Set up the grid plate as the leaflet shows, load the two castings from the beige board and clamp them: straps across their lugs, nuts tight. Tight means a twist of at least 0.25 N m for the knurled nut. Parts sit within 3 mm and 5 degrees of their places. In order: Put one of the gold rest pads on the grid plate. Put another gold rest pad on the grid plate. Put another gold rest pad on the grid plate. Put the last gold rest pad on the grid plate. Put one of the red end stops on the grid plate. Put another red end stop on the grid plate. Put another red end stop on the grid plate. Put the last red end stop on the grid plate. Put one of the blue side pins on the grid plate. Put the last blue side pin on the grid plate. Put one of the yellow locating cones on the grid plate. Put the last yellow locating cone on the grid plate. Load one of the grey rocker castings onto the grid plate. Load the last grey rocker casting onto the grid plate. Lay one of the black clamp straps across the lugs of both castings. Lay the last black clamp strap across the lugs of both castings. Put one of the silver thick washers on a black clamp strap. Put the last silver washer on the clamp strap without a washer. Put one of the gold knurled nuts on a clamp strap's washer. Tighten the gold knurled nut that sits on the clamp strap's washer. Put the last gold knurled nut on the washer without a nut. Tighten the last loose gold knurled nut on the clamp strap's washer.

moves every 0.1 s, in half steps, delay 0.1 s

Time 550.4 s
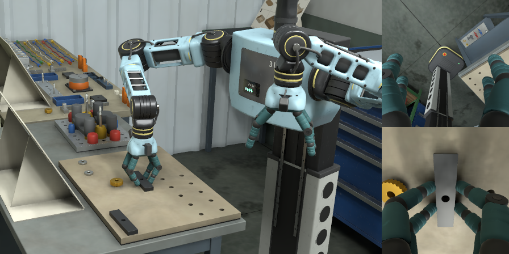C520 R470696682500600500589500545023t518481630i519520631m481520631r481480631e458622756 L551621574500600500402500521111t519566631i519434631m481434631r481566631e621594587

hold
R500494503
R499478504
R495458511t500511496
R478440529500494500500
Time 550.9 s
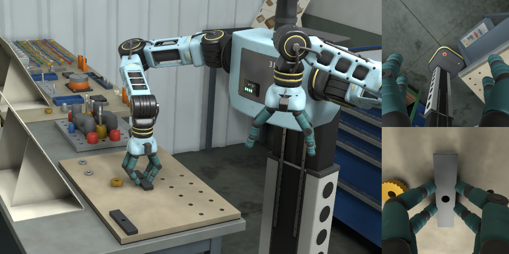C520 R469694683500600499589500545023t518481630i519520631m481519631r481481631e458622757 L551621574500600500402500521111t519566631i519434631m481434631r481566631e621594587

R458428552500484500500
R438430579500470500500
R422436597500458500500
R414446612501450501500
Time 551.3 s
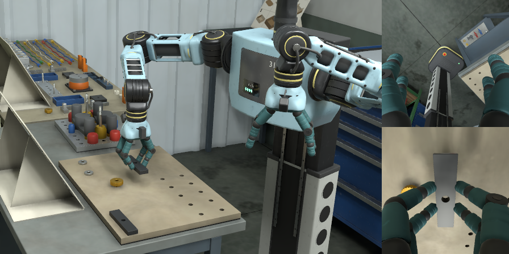C520 R461683692500600499583500556023t518481630i519520631m481520631r481481631e462616769 L551621574500600500402500521111t519566631i519434631m481434631r481566631e622594587

R411452617501444501500
R413456622501442501500
R417458626501442501500
R421460630501442501500
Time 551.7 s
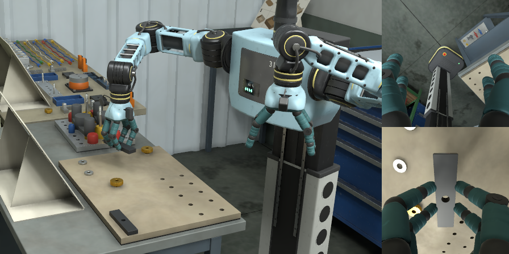C520 R447677711500600499563501578023t518481630i519520631m481520631r481481631e471610783 L551621575500600500402500521111t519566631i519434631m481434631r481566631e621594587

R426462631501442501500
R430464635501442501500e562484554
R433464635501440501500e557488544
R437464637501440501500e556492540
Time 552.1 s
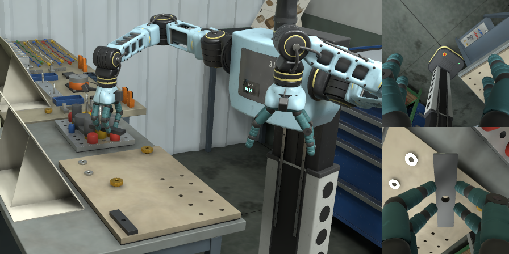C520 R436671731500600499536501593023t518481630i519520631m481519631r481481631e482606793 L551621575500600500402500521111t519566631i519434631m481434631r481566631e621594587

R440466640501440501500e547494532
R443466642501442501500
R446466642501442501500
R450468644503442500500
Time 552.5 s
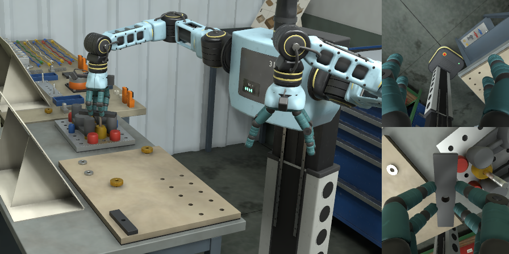C520 R427666753500600499505501600023t518481630i519520631m481520631r481481631e489605797 L551621575500600500402500521111t519566631i519434631m481434631r481566631e621594587

R451468642501442501500
R453468644501442501500e509504506
R454470645501442501500
R456474646501448501500
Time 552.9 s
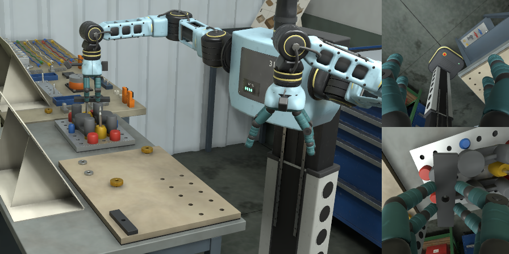C520 R419662775500600499474501597023t518481630i519520631m481520631r481481631e492605799 L551621575500600500402500521111t519566631i519434631m481434631r481566631e621594587

R458482644503456500500
R461496632503470500500
R466510615
R477526581
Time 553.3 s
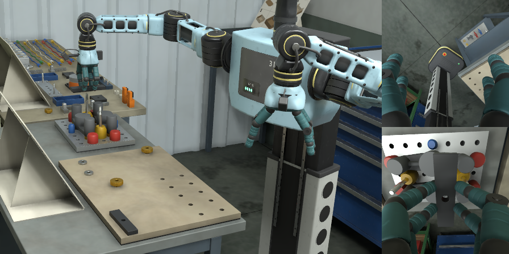C520 R412661796501600499456502590023t518481630i519520631m481520631r481481631e488605797 L551621575500600500402500521111t519566631i519434631m481434631r481566631e621594587

R487534548
R495528523
hold
hold
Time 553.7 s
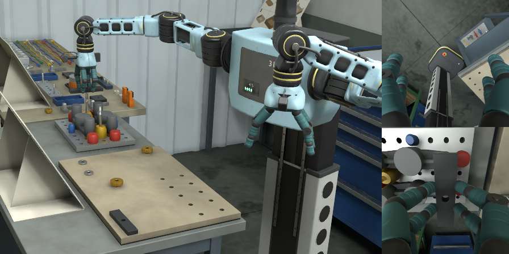C520 R410666803501600500455501589023t518481630i519520631m481520631r481481631e486606796 L551621575500600500402500521111t519566631i519434631m481434631r481566631e621594587

hold
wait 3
R504496499
R506496497
hold
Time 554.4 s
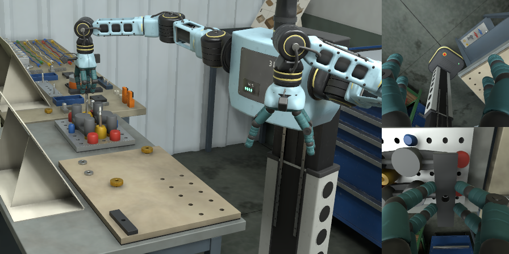C520 R410666803501600500455500589023t518481630i519520631m481520631r481481631e486606796 L551621575500600500402500521111t519566631i519434631m481434631r481566631e621594587

hold
hold
R506496500
R507500501
R507506501
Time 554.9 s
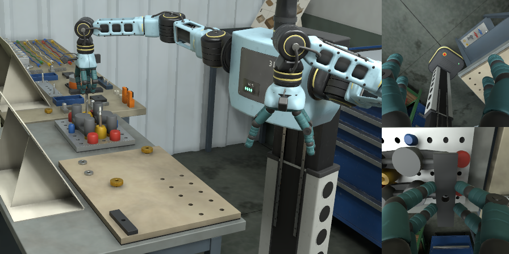C520 R411666803501600500455500589023t518481630i519520631m481520631r481481631e487606796 L551621575500600500402500521111t519566631i519434631m481434631r481566631e621594587

R507516501
R507530501
R504542501t500510497i500481492m500481492
R503546500499498501500
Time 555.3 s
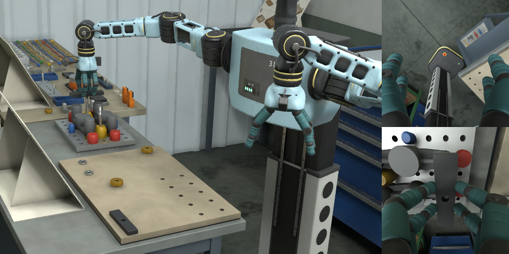C520 R411671803501600500455500589023t518481630i519520631m481520631r481481631e487606796 L551621575500600500402500521111t519566631i519434631m481434631r481566631e621594587

R503540500
R504526499
hold
hold
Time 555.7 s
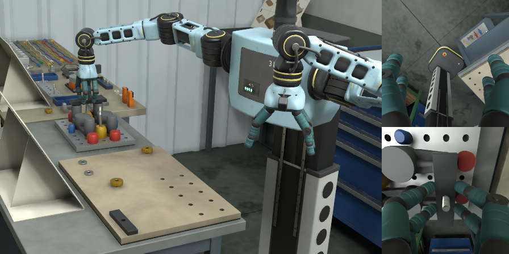C520 R411676803500600500454501589023t518481631i519520631m481519631r481481631e486606795 L551621575500600500402500521111t519566631i519434631m481434631r481566631e621594587

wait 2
R504498499t500508498i500486495m500486495r500514495
Rt500503500i500495499m500495499r500505499
Rt500499500i500501500m500501500r500499500
R503494500t500497500i500503500m500503500r500497500
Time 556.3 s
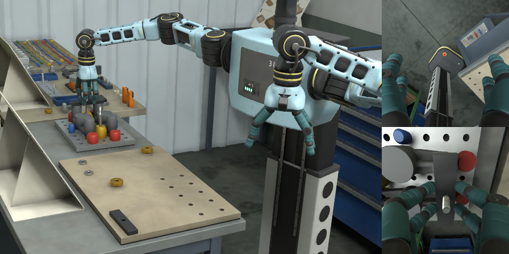C520 R411677803500600499454501589024t518480631i519521631m481521631r481480631e486606796 L551621575500600500402500521111t519566631i519434631m481434631r481566631e621594587

R503478500t500495500i500504500m500504500r500495500e503506503
R504456496t500494500i500505500m500505500r500494500
R508430480
R515416459
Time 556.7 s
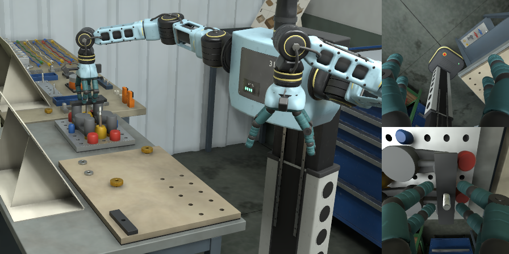C520 R411673802500600499454501589035t518475631i519526631m481525631r481475631e487607796 L551621575500600500402500521111t519566631i519434631m481434631r481566631e621594587

R524422423500502500500i500501500
R534438393501506499500
R539462371501512499500
R543484361500520500500e507498504
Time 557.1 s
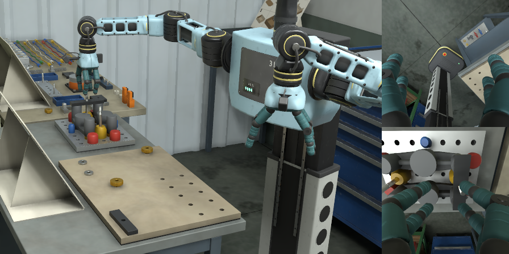C520 R414662791500600500456500590038t518473631i519527631m481527631r481473631e491604798 L551621575500600500402500521111t519566631i519434631m481434631r481566631e621594587

R546502355499528499500e500502500
R547512354499534499500e489506495
R546516352499538499500e481506490
R546518352497540500500e473504485
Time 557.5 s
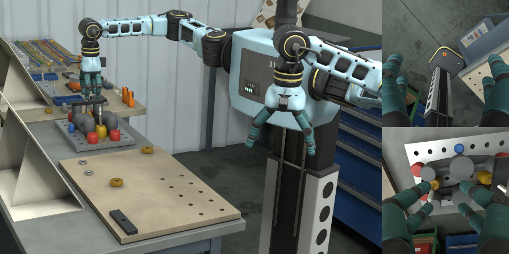C520 R420662769500600501469499595038t518473631i519527631m481527631r481473631e490605798 L551621575500600500402500521111t519566631i519434631m481434631r481566631e621594587

R546518352497540500500e463506478
R546518352496542499500e453510471
R546520352497542497500
R546520352499542499500
